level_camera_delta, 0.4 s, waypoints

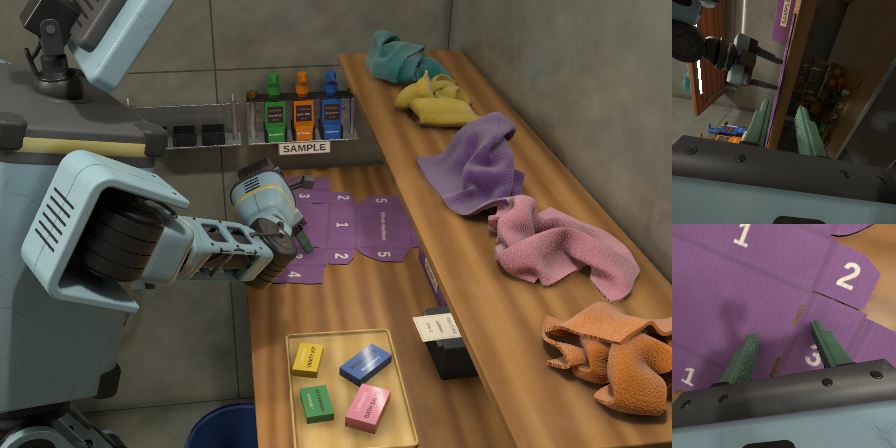R -75 918 1482, 37 89 26, 56 0 -83, 64. L -324 940 1430, 99 0 13, 0 100 0, 30. Base. Camera 937, 0 51 86, 100 -1 0

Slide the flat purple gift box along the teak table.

R452504444499496501499 L500500500 B500500500
